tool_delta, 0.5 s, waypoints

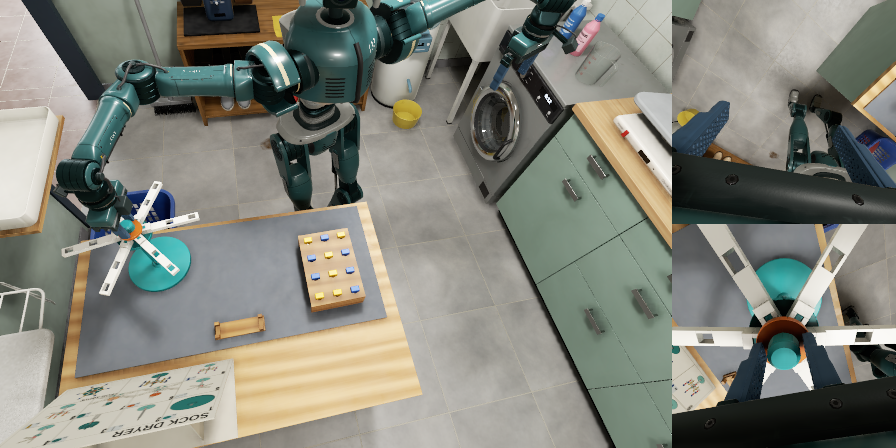R -463 816 428, 0 100 0, -7 0 100, 40. L 511 608 809, 0 100 0, -80 0 -60, 110. Base. Camera 1070, 6 87 49, 100 -7 0

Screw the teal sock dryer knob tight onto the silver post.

R500500500501500385500 L500500500 B500500500
